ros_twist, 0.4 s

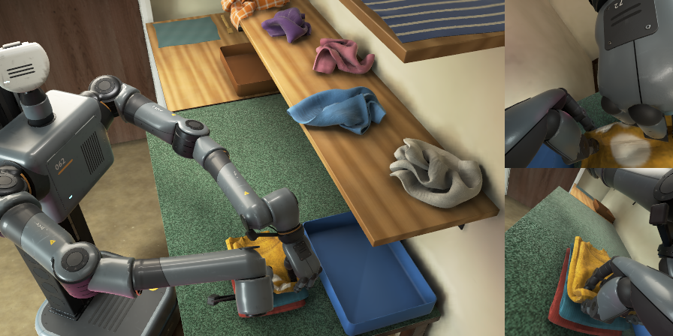R 663 -122 67, -2 7 -100, -23 97 7, 0, tips 16 41 123, 25 64 124, 6 44 66, -13 42 58. L 758 -62 67, -2 1 -100, -82 57 2, 1, tips 15 -30 123, 24 -50 125, 6 -44 66, -13 -42 58. Base. Camera 889 -702 1070, -26 68 -68, 94 34 -2

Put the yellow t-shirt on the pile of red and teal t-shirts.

right_twist: {linear: {x: 0.005, y: -0.011, z: 0.002}, angular: {x: 0.00, y: 0.00, z: 0.00}}
right_gripper: {position: 0.028}
right_thumb: {thumb_x: 0.003, thumb_y: -0.034, thumb_z: 0.000}
right_index: {index_x: 0.003, index_y: 0.027, index_z: 0.003}
right_middle: {middle_x: 0.000, middle_y: 0.000, middle_z: 0.010}
right_ring: {ring_x: 0.000, ring_y: -0.003, ring_z: 0.011}
left_twist: {linear: {x: 0.010, y: -0.010, z: 0.002}, angular: {x: -0.02, y: -0.07, z: 0.02}}
left_gripper: {position: 0.030}
left_thumb: {thumb_x: 0.003, thumb_y: 0.032, thumb_z: 0.001}
left_index: {index_x: 0.005, index_y: -0.034, index_z: 0.000}
left_middle: {middle_x: 0.000, middle_y: 0.002, middle_z: 0.013}
left_ring: {ring_x: 0.001, ring_y: 0.002, ring_z: 0.014}
cmd_vel: {linear: {x: 0.000, y: 0.000}, angular: {z: 0.000}}
